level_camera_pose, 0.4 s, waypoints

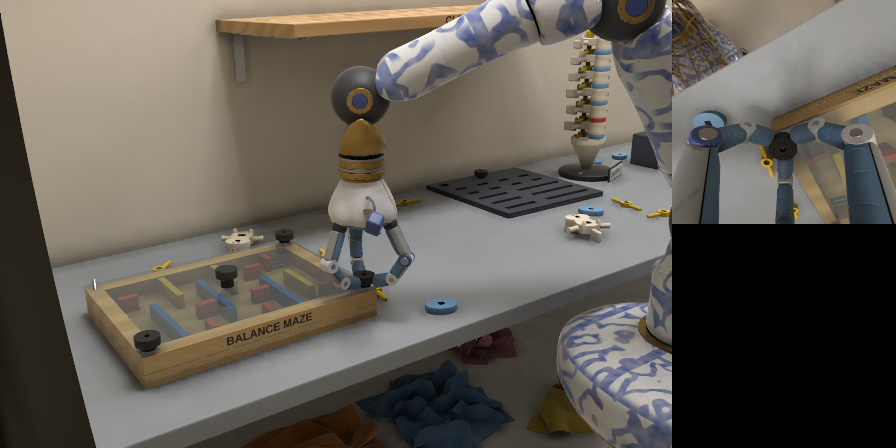R 25 384 897, 0 100 0, -92 0 38, 25, tips 0 -21 132, 17 6 132, -19 13 133. Base. Camera 433, -1 32 95, 100 3 0
R506596474500600500408500538025t500500500i500500500m500500500 B500500500

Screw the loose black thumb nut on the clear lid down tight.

R508591475500600500408500538044t500492500i509511500m493503499
